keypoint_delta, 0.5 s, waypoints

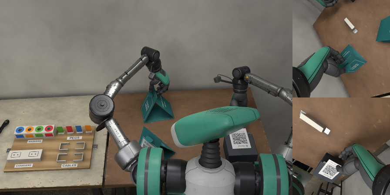R 319 1162 1026, -6 43 -90, -1 90 44, 28, tips 15 26 124, 21 69 125, 4 69 125, -12 68 122, -28 70 109. L -31 1099 1185, -43 90 9, -90 -43 -3, 19, tips 15 -29 124, 21 -62 126, 4 -64 125, -12 -65 122, -27 -67 109. Base. Camera 1247, -5 69 72, 100 7 0

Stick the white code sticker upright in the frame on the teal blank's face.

R501507471498511506498485492t500508500i500492500m500492500r500490500l500490500 L500500500515508500483493499t500492500i500512499m500510500r500511500l500510500 B500500500
